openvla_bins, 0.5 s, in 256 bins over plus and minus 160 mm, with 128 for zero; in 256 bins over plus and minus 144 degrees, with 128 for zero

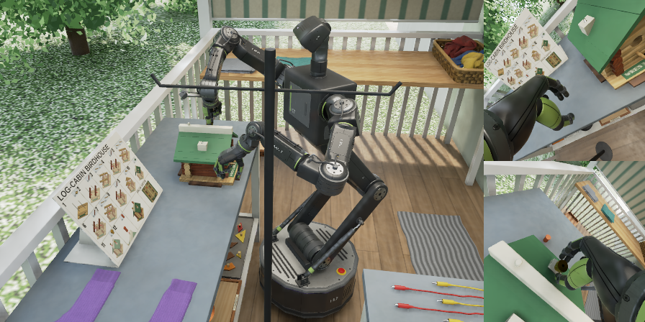R -137 -159 1675, 3 85 52, -4 -52 85, 32, tips 16 23 124, 24 70 126, 7 70 126, -10 40 63, -21 39 57. L -43 52 1459, 2 87 50, 99 7 -15, 37, tips 15 -21 124, 24 -73 125, 7 -73 125, -10 -40 66, -21 -39 60. Base. Camera 942, -3 -85 -53

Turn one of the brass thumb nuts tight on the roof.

129 124 125 126 85 101 85 128 128 128 128 128 128 128 128 128 128 128 129 128 128 128 128 128 128 128 128 128 98 128 128 128 128 128 128 128 128 128 128 128 128 128 128 128 128 128 128
